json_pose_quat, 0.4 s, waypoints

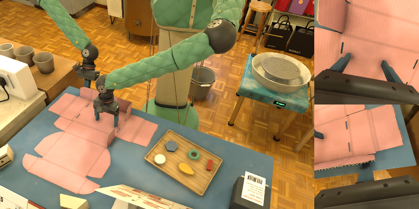R 477 -469 21, 48 -6 -88, -24 -97 -6, 0. L 660 -313 16, 15 -4 -99, -27 -96 0, 90. Camera 1379 -34 888, -71 -4 -71, -11 99 5
{"right": {"position": [0.477, -0.469, 0.021], "rotation": [0.001, 0.960, -0.126, 0.250], "gripper": 0.000}, "left": {"position": [0.660, -0.313, 0.016], "rotation": [0.010, 0.988, -0.134, 0.080], "gripper": 0.090}}

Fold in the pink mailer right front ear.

{"right": {"position": [0.535, -0.482, 0.031], "rotation": [-0.050, 0.963, -0.123, 0.235]}, "left": {"position": [0.657, -0.314, 0.000]}}
